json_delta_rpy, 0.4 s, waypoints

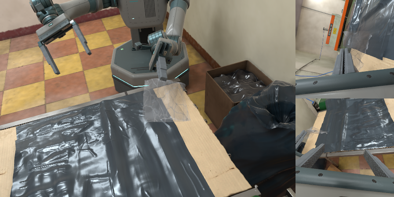R 913 -236 793, 66 42 -62, 23 -90 -37, 128. L 999 88 746, 100 3 -3, -1 -39 -92, 2. Camera 1804 90 1327, -77 -6 -64, 0 100 -10

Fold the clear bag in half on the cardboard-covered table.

{"right": {"position": {"x": 0.0, "y": -0.1, "z": -0.1}}, "left": {"position": {"x": -8.7, "y": -5.6, "z": -12.8}, "rotation": {"roll": -0.7, "pitch": 7.1, "yaw": -1.5}, "grip": 0.02}}
